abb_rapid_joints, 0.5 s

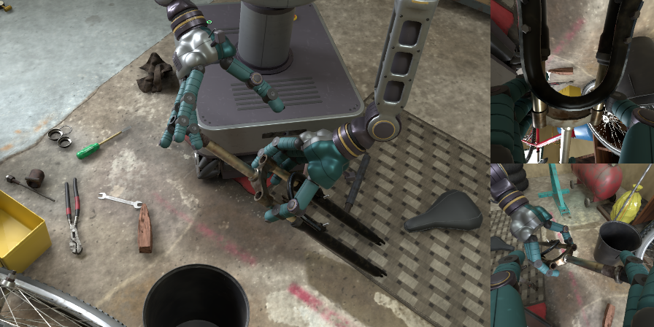R joints 112 107 40 121 -11 -18 -49, 496 -198 493, 77 34 -54, 41 -91 2, 202, tips 0 -119 232, 37 164 206, 0 118 234, -37 173 197. L joints -1 107 -20 62 75 41 107, 575 -110 301, -10 -65 -76, 99 -16 1, 111, tips 0 75 232, 37 -61 234, 0 -64 234, -37 -74 234. Torso joints 20. Camera 1372 -420 1402, -62 18 -76, 20 98 7
T_ROB_R: MoveAbsJ [112.0,106.5,39.8,120.7,-10.6,-18.3,-49.2], vmax, fine, tool0;
T_ROB_R: g_MoveTo 201.7;
T_ROB_R: Set_thumb [0.0,-119.5,231.7];
T_ROB_R: Set_index [36.8,164.2,206.5];
T_ROB_R: Set_middle [0.0,118.0,234.4];
T_ROB_R: Set_ring [-36.8,173.3,197.3];
T_ROB_L: MoveAbsJ [-1.0,107.4,-19.6,62.1,74.6,41.4,106.9], vmax, fine, tool0;
T_ROB_L: g_MoveTo 111.4;
T_ROB_L: Set_thumb [0.0,75.4,231.8];
T_ROB_L: Set_index [36.8,-60.8,234.0];
T_ROB_L: Set_middle [0.0,-64.3,233.7];
T_ROB_L: Set_ring [-36.8,-73.8,234.1];
Set_torso [20.4];

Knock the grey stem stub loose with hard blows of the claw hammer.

T_ROB_R: MoveAbsJ [109.6,104.3,39.9,122.6,-8.8,-22.6,-49.0], vmax, fine, tool0;
T_ROB_R: Set_thumb [0.0,-119.7,231.6];
T_ROB_R: Set_index [36.9,163.9,206.9];
T_ROB_R: Set_middle [0.0,136.2,224.7];
T_ROB_R: Set_ring [-36.9,169.2,199.8];
T_ROB_L: MoveAbsJ [-1.4,106.9,-20.1,62.2,73.9,42.4,108.1], vmax, fine, tool0;
T_ROB_L: g_MoveTo 96.8;
T_ROB_L: Set_thumb [0.0,54.1,230.3];
T_ROB_L: Set_index [36.9,-56.4,233.9];
T_ROB_L: Set_middle [0.0,-56.5,233.4];
T_ROB_L: Set_ring [-36.9,-59.8,234.1];
